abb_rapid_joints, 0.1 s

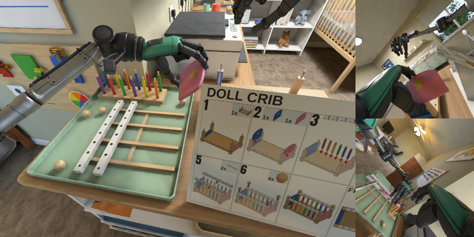R joints 109 40 -78 73 145 -65 -74, 590 -51 348, 22 51 -83, -18 86 48, 34, tips 15 22 125, 24 72 125, 6 72 125, -10 40 66, -21 39 59. L joints 70 47 -49 91 128 -54 -60, 568 70 226, 15 -62 -77, -13 76 -64, 74, tips 15 -1 125, 23 -90 125, 6 -90 125, -10 -43 56, -22 -42 51. Torso joints 190. Base. Head 11 34. Camera 170 18 458, 69 16 -71, 19 -98 -4
T_ROB_R: MoveAbsJ [109.1,40.0,-78.3,72.7,144.9,-65.2,-73.5], vmax, fine, tool0;
T_ROB_R: g_MoveTo 34.4;
T_ROB_R: Set_thumb [14.7,22.2,124.7];
T_ROB_R: Set_index [23.9,71.5,125.0];
T_ROB_R: Set_middle [5.9,71.6,125.1];
T_ROB_R: Set_ring [-9.6,39.8,65.8];
T_ROB_R: Set_little [-21.1,39.2,59.2];
T_ROB_L: MoveAbsJ [69.6,47.5,-48.7,90.9,128.3,-53.7,-60.1], vmax, fine, tool0;
T_ROB_L: g_MoveTo 74.0;
T_ROB_L: Set_thumb [15.4,-1.0,124.6];
T_ROB_L: Set_index [23.4,-90.3,125.2];
T_ROB_L: Set_middle [6.1,-89.7,125.2];
T_ROB_L: Set_ring [-10.1,-42.6,55.8];
T_ROB_L: Set_little [-22.1,-41.8,50.8];
Set_torso [190.5];
Set_base [0.0,0.0,0.0];
Set_head [11.4,34.3];

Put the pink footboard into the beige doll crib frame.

T_ROB_R: MoveAbsJ [107.0,38.2,-74.8,71.1,143.1,-67.0,-75.0], vmax, fine, tool0;
T_ROB_R: g_MoveTo 34.1;
T_ROB_R: Set_thumb [14.8,22.5,124.2];
T_ROB_R: Set_index [24.0,71.2,125.5];
T_ROB_R: Set_middle [5.9,71.4,125.1];
T_ROB_R: Set_ring [-9.7,39.8,65.7];
T_ROB_R: Set_little [-21.3,39.6,59.1];
T_ROB_L: MoveAbsJ [68.2,40.3,-45.4,84.6,131.9,-50.0,-65.2], vmax, fine, tool0;
T_ROB_L: g_MoveTo 59.5;
T_ROB_L: Set_thumb [15.3,-18.5,124.6];
T_ROB_L: Set_index [22.8,-82.0,125.3];
T_ROB_L: Set_middle [6.1,-80.5,124.3];
T_ROB_L: Set_ring [-10.6,-42.1,56.4];
T_ROB_L: Set_little [-21.7,-41.9,50.6];
Set_torso [191.3];
Set_base [-0.1,0.0,0.0];
